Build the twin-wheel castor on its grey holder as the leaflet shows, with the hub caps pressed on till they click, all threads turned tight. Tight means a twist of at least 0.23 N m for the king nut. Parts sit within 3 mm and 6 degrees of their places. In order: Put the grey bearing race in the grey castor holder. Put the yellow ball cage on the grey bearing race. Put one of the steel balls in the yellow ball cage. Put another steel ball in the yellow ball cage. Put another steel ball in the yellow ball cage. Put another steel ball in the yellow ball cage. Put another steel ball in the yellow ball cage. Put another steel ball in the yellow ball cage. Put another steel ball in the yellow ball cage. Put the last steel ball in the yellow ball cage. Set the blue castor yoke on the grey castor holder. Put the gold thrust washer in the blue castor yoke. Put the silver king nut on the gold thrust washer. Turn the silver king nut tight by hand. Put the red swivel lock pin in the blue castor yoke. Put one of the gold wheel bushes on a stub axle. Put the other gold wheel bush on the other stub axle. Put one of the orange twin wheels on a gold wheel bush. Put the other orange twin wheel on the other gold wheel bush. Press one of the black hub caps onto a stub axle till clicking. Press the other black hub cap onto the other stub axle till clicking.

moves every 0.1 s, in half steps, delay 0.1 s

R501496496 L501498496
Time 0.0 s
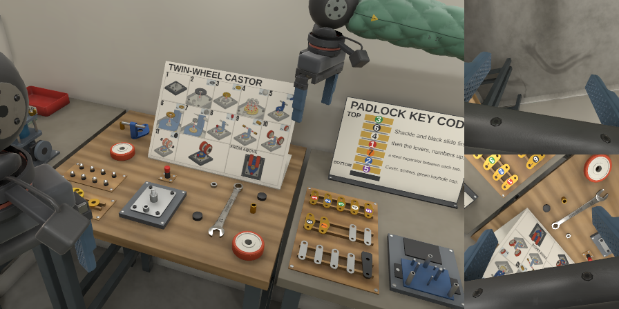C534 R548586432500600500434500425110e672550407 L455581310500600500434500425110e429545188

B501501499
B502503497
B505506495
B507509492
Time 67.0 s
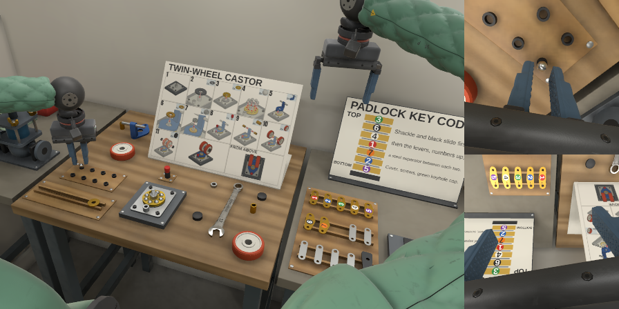C534 R567586448500600500400500508110e622549335 L399659474500600500402500478020e298582400

hold
hold
L499498498500500500489
hold
hold
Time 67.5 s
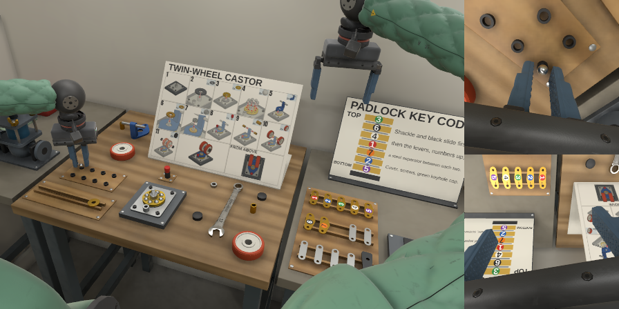C534 R567586448500600500400500508110e622549335 L399660474500600500402500478020e298583400

hold
hold
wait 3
L504466495e512486510
L513438489
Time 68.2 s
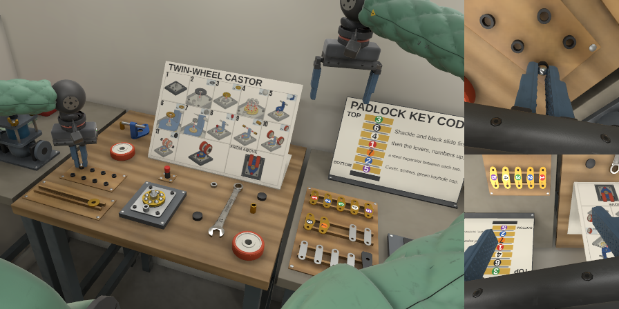C534 R567586448500600500400500508110e622549335 L399660474500600500402500478011e298583400

L550432470
L585450449
L607472439e563490543
L614488437e569494544
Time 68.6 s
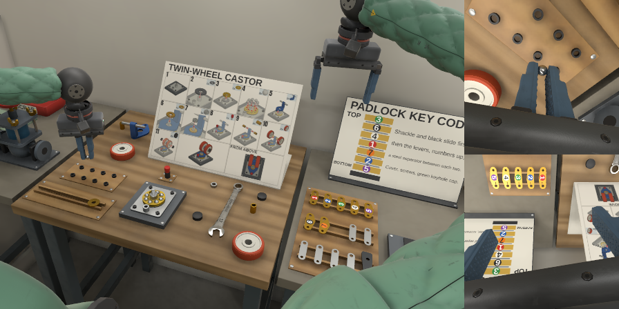C534 R567586448500600500400500508110e622549335 L409649468500600500402500478011e302578403

L614498435e576506547
L612500434e581510546
L612494434501498498500e589506546
L611502432e592512543
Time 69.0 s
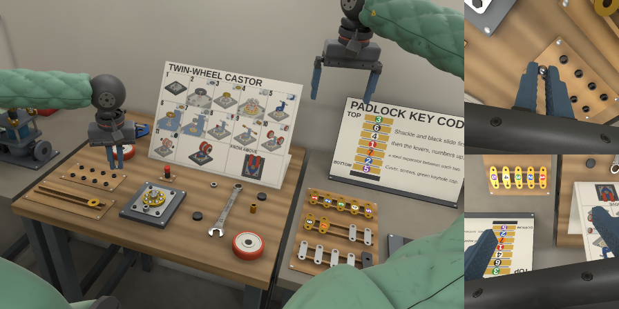C534 R567586449500600500400500508110e622549335 L434648455499600500402500478011e316576412

L595508444e583514538
L573522456e569520528
L538522477
L512532489
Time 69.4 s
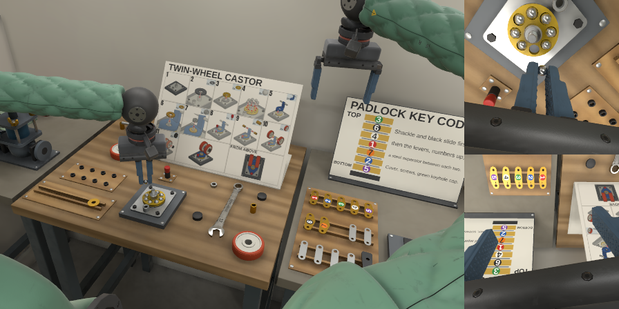C534 R567586449500600500400500507110e622548335 L454650444500600500403500477011e331577419

L498514499
hold
hold
hold
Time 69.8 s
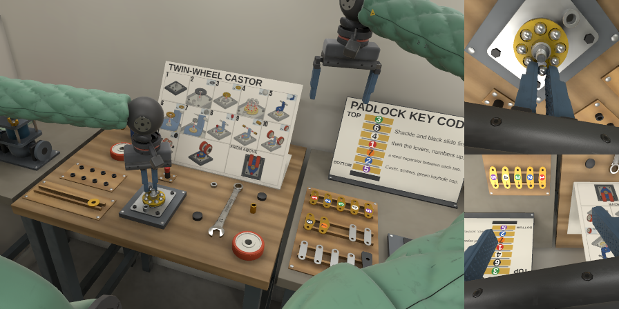C534 R567586448500600500400500508110e622549335 L456655443500600500403500477011e333580419

L499496498500500500505
hold
hold
hold
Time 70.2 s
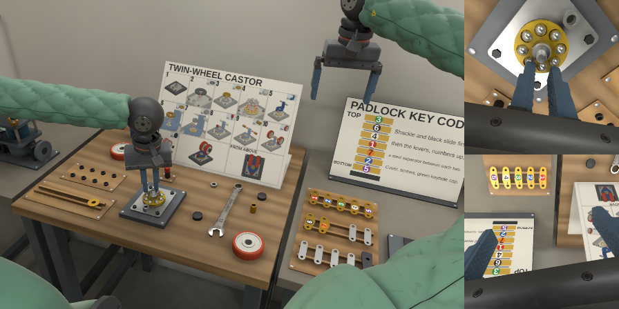C534 R567586448500600500400500508110e622549335 L456654442500600500403500477016e333580419

L498494499
L498470501500506500500
L495446511500516500500
L481442546500544500500
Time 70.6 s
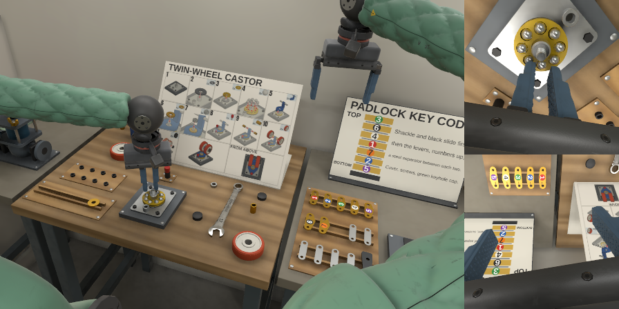C534 R567586448500600500400500508110e622549335 L456652443500600500402500479016e332579419

L466456584500570500512e500488500
Re494502515 L457476606500580500500e500496500
L458488613500582500500e506500502
L456500610500582500500e513514506
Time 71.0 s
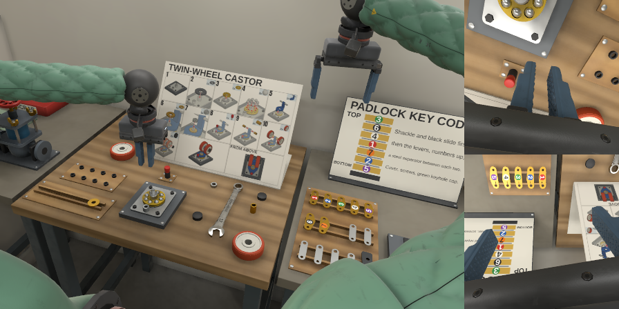C534 R567586448500600500400500507110e622547335 L450643458500600500402500522019e330575418

Re494496515 L460492613501584498500e521510508
L456496612501586498500e524510509
L457502608502582501500e534520514
L458494613502582501500e540514513
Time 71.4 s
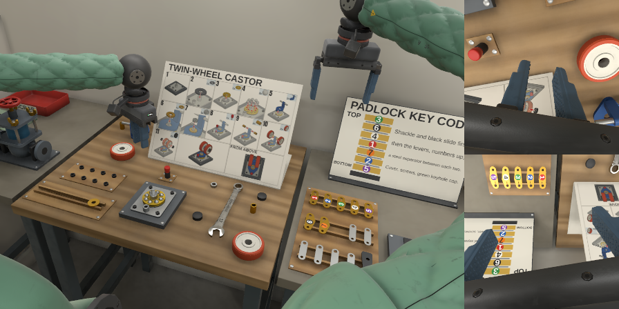C534 R567586448500600500400500508110e622549335 L442643479500600499427501568028e332576419

L458496611502582501500e548512516
L456506610502584501500e555524518
L461502609502582499500e565520520
L464512592502572501500e565520519
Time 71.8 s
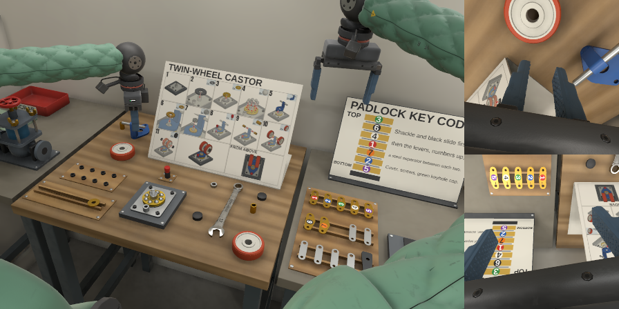C534 R567586448500600500400500508110e622549335 L433643506500600499485501599028e338578421

L473514565502554501500
L484512533502532501500
L493506510
hold
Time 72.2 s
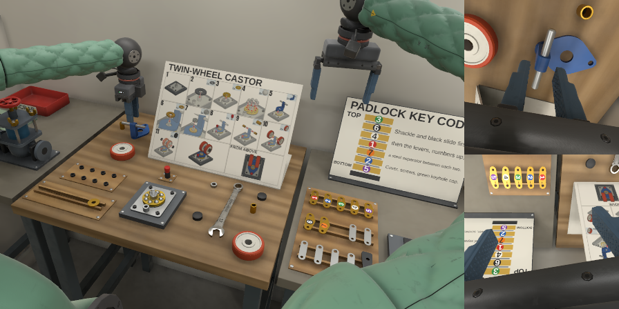C534 R567586448500600500400500507110e622549335 L427646521500600499525501597028e345580423

hold
L499500498
L499516498
L497530495500502500500
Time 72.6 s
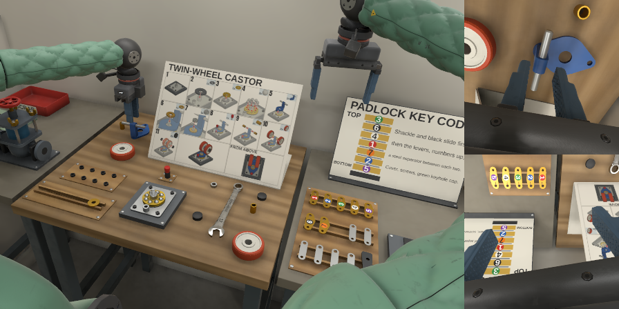C534 R567586448500600500400500508110e622549335 L427646521500600500526500597028e346580423

L497536495
L499528498
L499518498
hold
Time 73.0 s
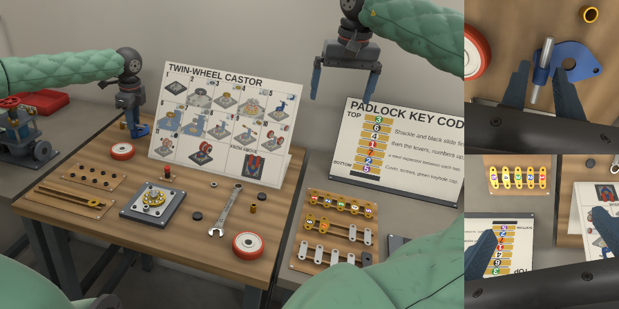C534 R567586448500600500400500508110e622549335 L427653521500600499527501596028e346584423

hold
L499496498502500499481
hold
L497496497500500500500
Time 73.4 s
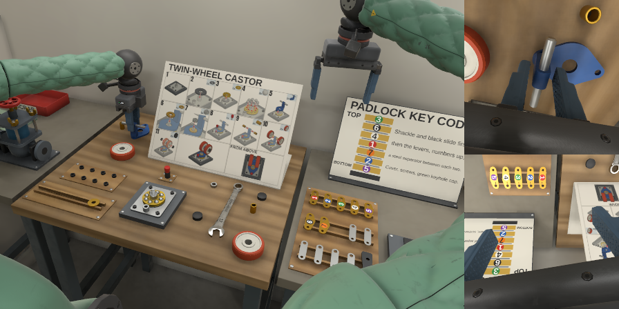C534 R567586448500600500400500508110e622549335 L427654521500600500527500596028e345585423

hold
hold
hold
hold
hold
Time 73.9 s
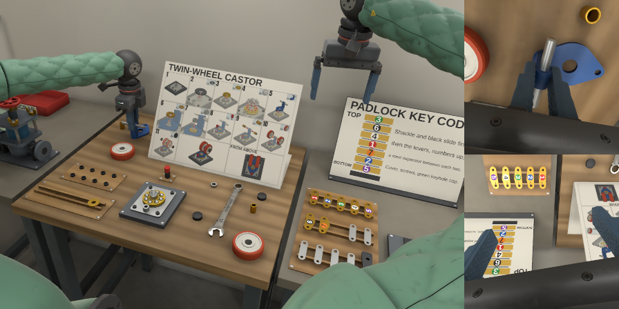C534 R567586448500600500400500508110e622549335 L427654521500600500527500596016e345585423

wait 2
R482506497501508504460 L497470495500490500500
R464518494503520511460 L500444494500476500500e519480505
R434538492504536524460 L505420481500448500500e511468505
R410554489505550535460 L514418465500424500500e502466499
R391566488503560542460 L525428443500410500500e498474499
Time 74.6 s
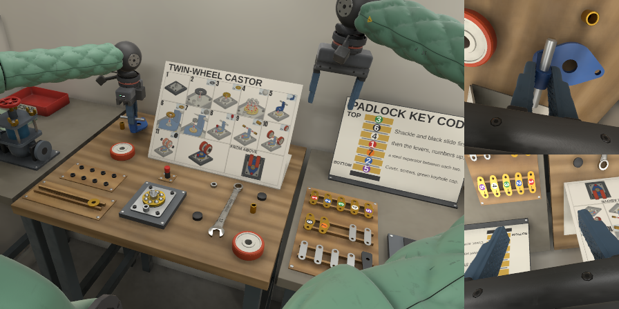C534 R560591448492600502403491521070e623551334 L428646519500600500508500600016e344580423

R387570487498560543469 L531454428500410500500e491482495
R384572490493562546500 L534476418500410500500e492494498
R380570491490562551500 L537484415501408498500e492492498
R384570490485558552500 L537494415501410498500e496498499
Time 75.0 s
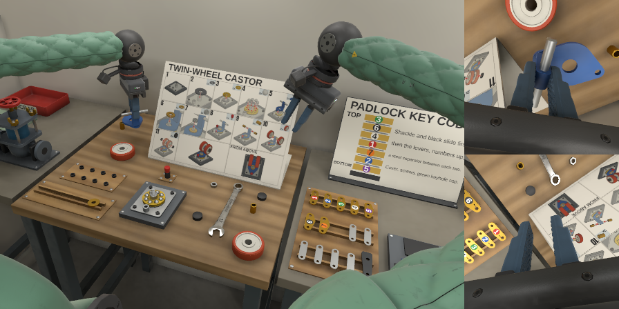C534 R537606446465593511428466560022e625558333 L434635505499600500445500584016e338573421

R385568488481556553500 L537494413500410500500
R385568486476552554500e495542526 L540496411498410499500
R385568486472550554500e491540533 L540496411500410500500
R383568488467546557500e486546544 L538496411500408500500
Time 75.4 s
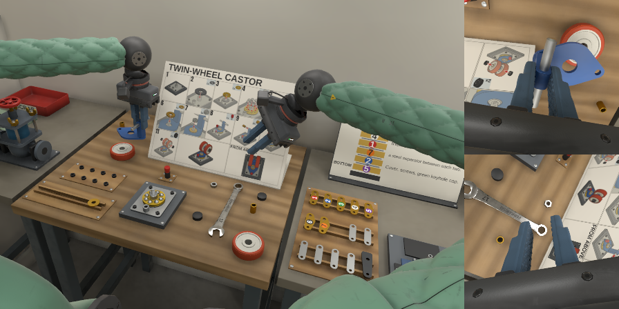C534 R514621444439577519472457586022e625567334 L442635488500600500406500534016e335572420

R385566488465542557500 L537498413500408500500
R391566488465538557500 L537496413500410500500e512496503
R398564488464534554500e475578551 L538496411500408500500e515494504
R422550490471524544500e475576543 L537494413500408500500e517494505
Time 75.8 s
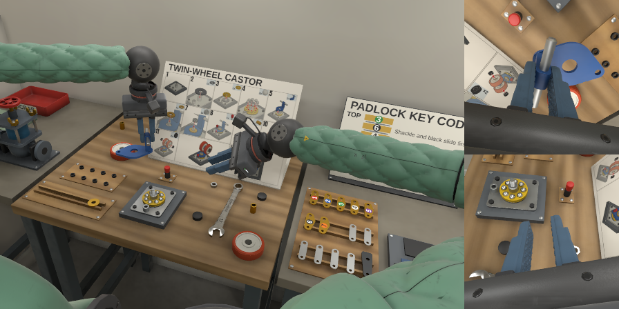C534 R491635442419553525515478596022e623577341 L450635470500600500405500468016e334570419

R446532493479516529500e483568531 L537498413498410499500e523496508
R471518494489508516500e489552516 L537504413498412499500
R488504497e493528510 L534510422500416500500
L520522452500442500500
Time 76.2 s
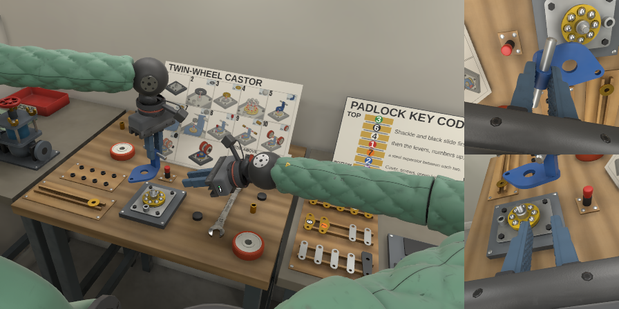C534 R479644441412538528530500595022e620588346 L458636452500600500445500417016e336567420

R496498499500500500500 L505536481500470500500
L497526497
hold
hold
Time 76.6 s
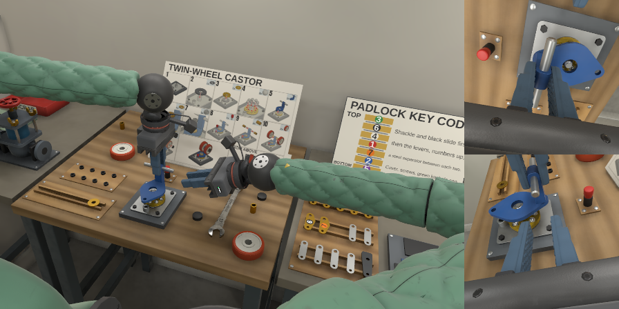C534 R479644441412538528530500595022e620588347 L461642446500600500470500405016e338570421

L499494498
hold
R499496498
R497494497
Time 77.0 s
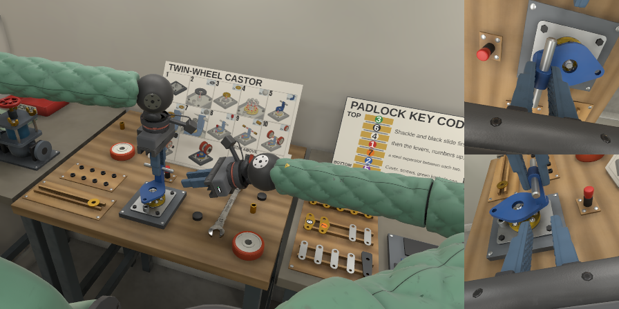C534 R479644441412537528530500595022e620588346 L461642446500600500470500405016e338569421

R495492496 L498498499
hold
hold
hold
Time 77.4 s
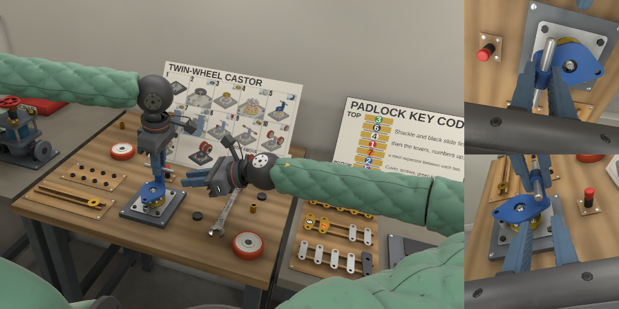C534 R479643440412538528530500595022e620588346 L461643446500600500470500405016e338570421

R480498505 L499500498498498499500
R464500511 L499508498
R457500513 L498514499
R464498511 L498514499
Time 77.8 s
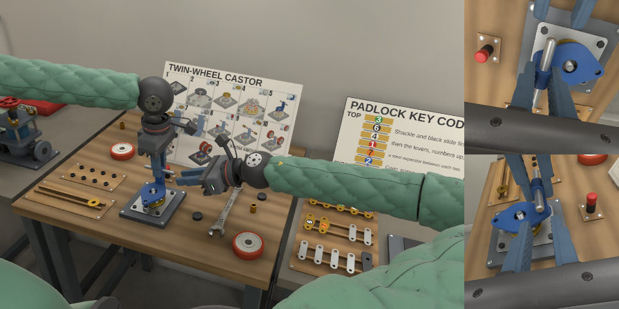C534 R475643442412537528530500595022e618588350 L461644446500600499471499404016e338571421

R471496506 L499506498
R478496504
R485496502
hold
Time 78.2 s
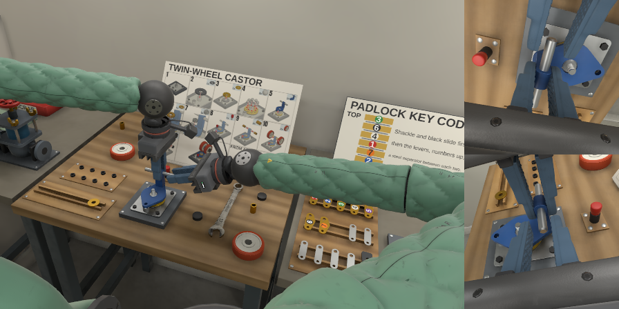C534 R469643444412537528530500595022e615587356 L461646446500600499471499404016e339572421

hold
hold
R499496498500500500485
hold
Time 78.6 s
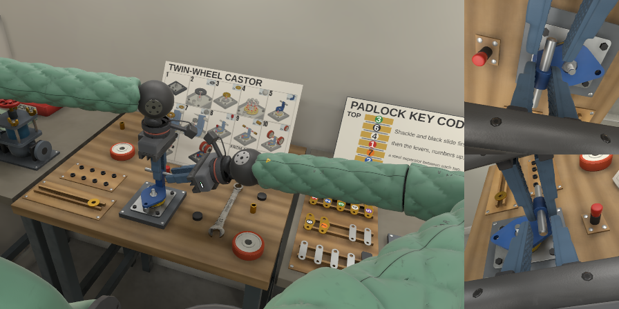C534 R468643444412537528530500595022e614586356 L461646446500600499471499404016e339572421

hold
hold
hold
hold
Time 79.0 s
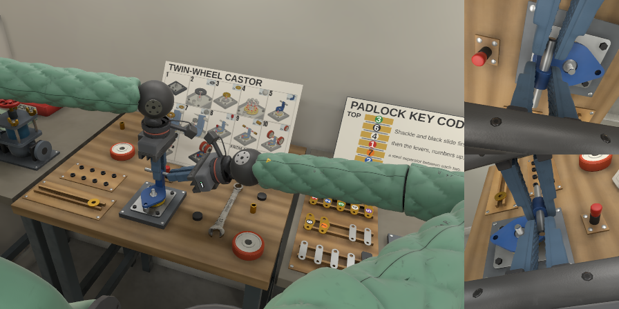C534 R469643444412537528530500595009e614587356 L461646446500600499470499405016e339572421

hold
hold
L498498499500500500510
hold
hold
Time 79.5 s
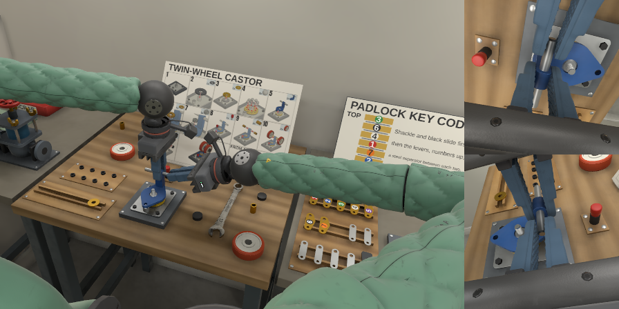C534 R469643444412537528530500595009e614587356 L461646446500600499470499405025e339572421

hold
L499484498
L499460498
L477446492500512500500
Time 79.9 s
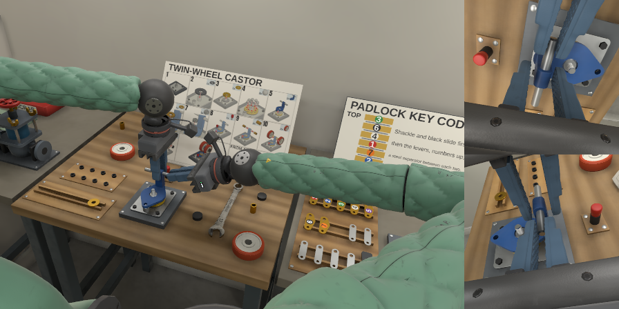C534 R469643444412537528530500595009e614587356 L461644447500600499470499405026e339572421

L443452480502530501500e451482482
L411478471500544500512e421496471
L394506464500550500500e407514463
R496498499 L386526463500552500500e402520456
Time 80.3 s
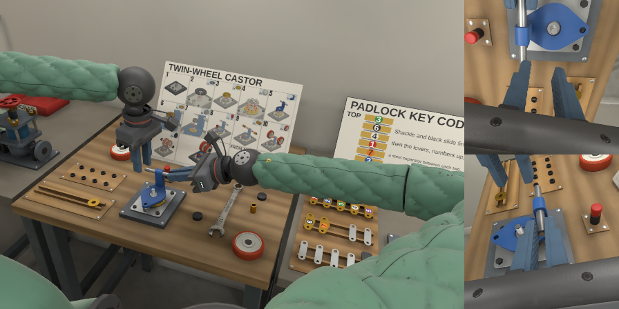C534 R469643444412537528530500595009e614586356 L452637443500600500453500412026e328568417

L386536462500552500500
L398540465500552500500
L413554469500550500500
L438560478500540500500
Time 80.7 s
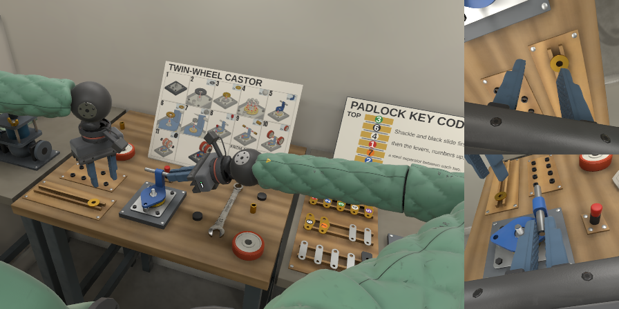C534 R469643444412537528530500595009e615587356 L427646435500600500421500439038e307572406

L468550489499528502500e484524491
L491530495499514502500
L499512498500506500500
hold
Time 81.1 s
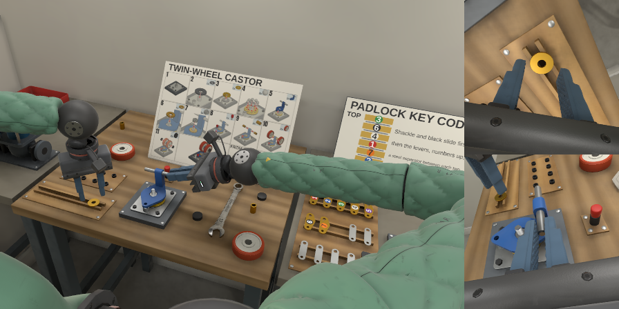C534 R468643444412537528530500595009e614586356 L421655433500600500411500454038e301576402

hold
hold
hold
L498508499
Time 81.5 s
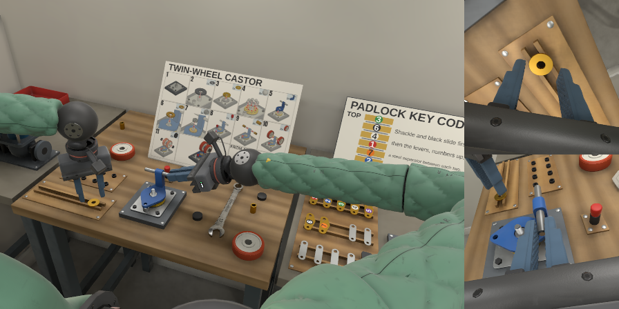C534 R469643444412537528530500595009e614587356 L420655433500600500411500454038e300577402

L498520499
L498522499
L499516498
L499508498
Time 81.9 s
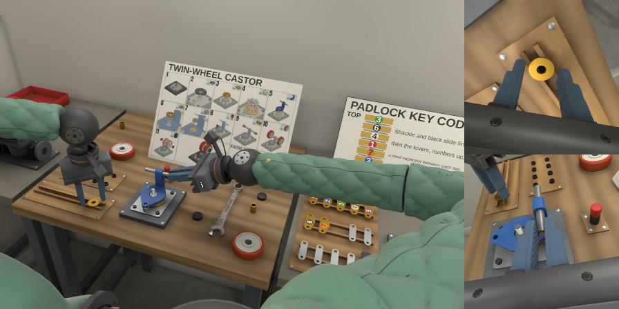C534 R469643444412537528530500595009e614587356 L420659433500600500411500454038e301579402

hold
hold
L499498498500500500483
hold
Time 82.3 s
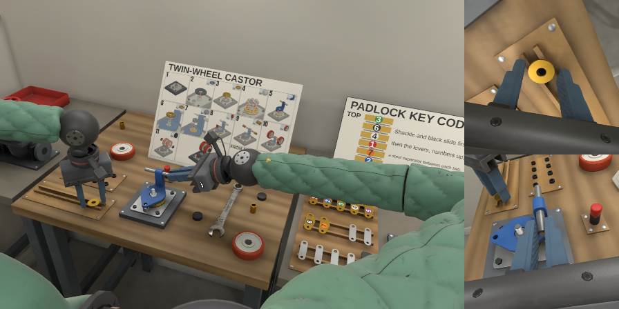C534 R469643444412537528530500595009e614587356 L420660433500600500411500454038e301580402

hold
hold
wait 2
L501470498500506500500
L506442500500516500500
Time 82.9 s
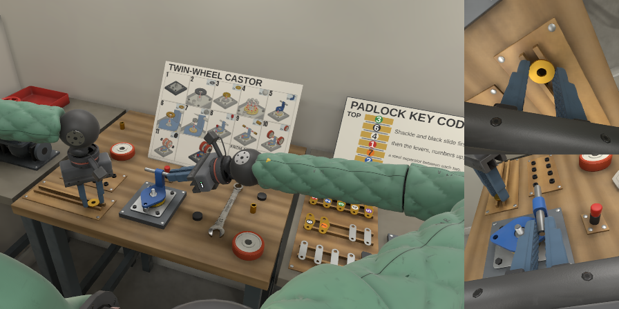C534 R469643444412537528530500595009e614587356 L420660433500600500411500454028e301580402

L532424503500530500500e533462522
L565426506500544500500
L598450507500552500500
L614482509500552500500
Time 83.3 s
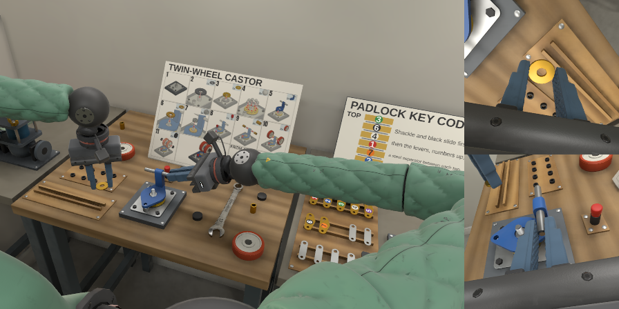C534 R469643444412537528530500595009e614586356 L430645434500600500403500477028e306572406

L621496512500552500500e618506560
L609502510501548498500e607508549
L582508504501538498500e584512534
L548514501501524498500e554516522
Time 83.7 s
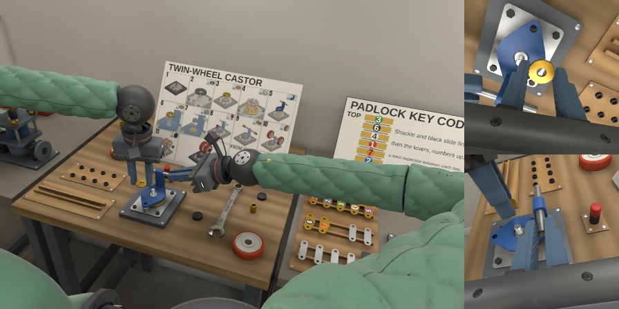C534 R469643444411537528530500595009e614587356 L454645437500600499401500514028e328572417

L519512499501512498500
L504500499
hold
hold
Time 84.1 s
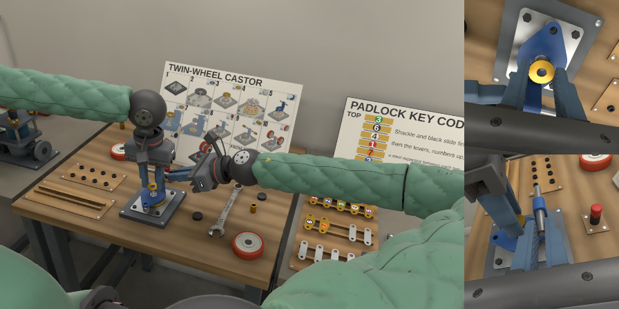C534 R468643444412537528530500595009e614586357 L458648437500600500402500521028e335573420

L500498500
L499506498
L497512497
L497510497
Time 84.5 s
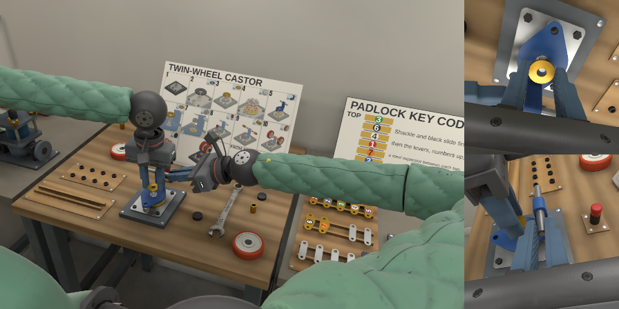C534 R469643444412537528530500595009e614586356 L459649437500600500402500521028e335574420

hold
hold
hold
L499508498
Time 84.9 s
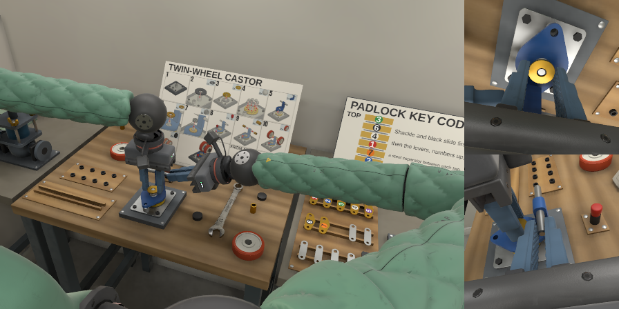C534 R469643444412537528530500595009e614586356 L458650437500600500402500521028e335575420

L499518498
L499516498
hold
hold
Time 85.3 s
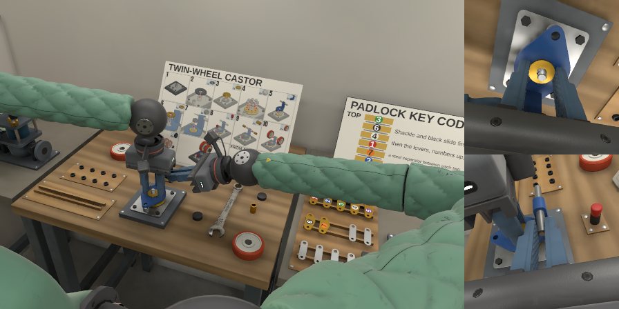C534 R469643444412537528530500595009e614586356 L459653437500600500402500521028e335577420

hold
hold
R499496498501500498515 L499498498500500500510
L499498498500500500508
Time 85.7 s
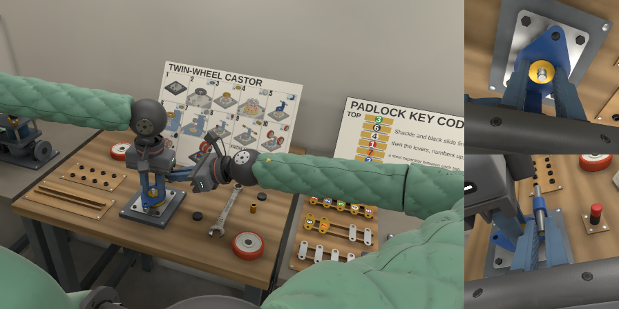C534 R469643444412537528530500595009e614586356 L459653437500600500402500521028e335577420

hold
R496498499500500500500
R501496496 L496492499
R522494490 L496468499
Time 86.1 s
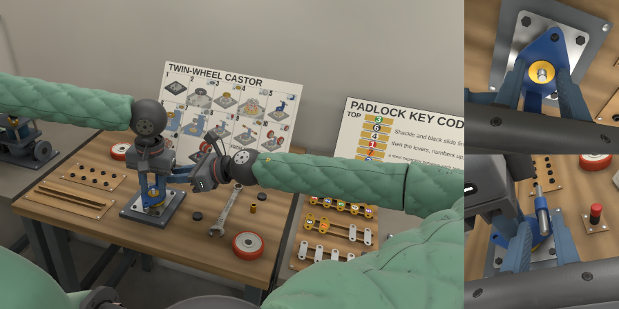C534 R469643444412538528530500595024e614585357 L459653437500600500402500521036e335577420

R544488483503498497500 L496438499
R560484480509494482500e523482463 L487408501e493454496
R563484483517486463500e518456474 L467392507
R549498502521478448500e497448510 L434408519
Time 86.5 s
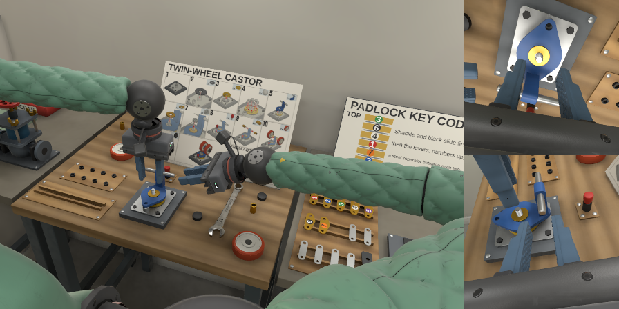C534 R479642441414543527527493596024e619584349 L457639437500600500402500521036e333571419

R537516525524470436504e475436545 L403436529
R526526541523464434500e458434569 L381468537
R523528542521460433500e444438580 L375488539
R525530538516458436500e440448581 L377500538
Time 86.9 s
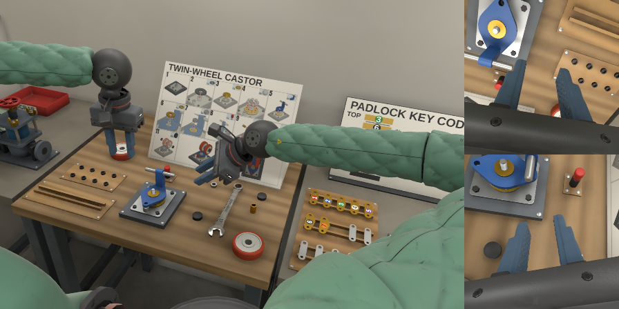C534 R487645446434573520497471596028e615570355 L437628444501600500402501521036e317563412

R526524539514454437500e430450586 L382496535
R526526539507450438500 L382498533
R525526536502450440500 L387502532
R522526533499448444500 L409508526
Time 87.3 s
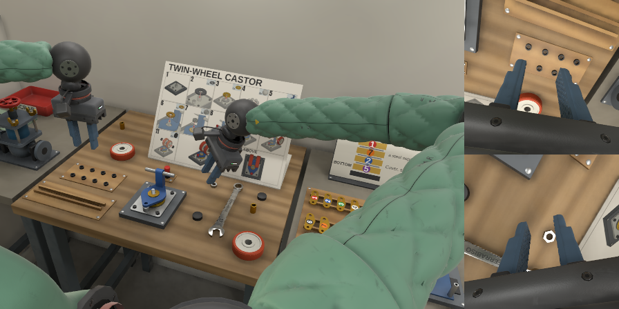C534 R493652455467594510453475585028e604559369 L412628452500600500402500521036e299565400

R521526529496450449500e408472584 L442512515
R515524519492462460500 L476508506
R510516507495476474500 L494502500
R507508498497488487500
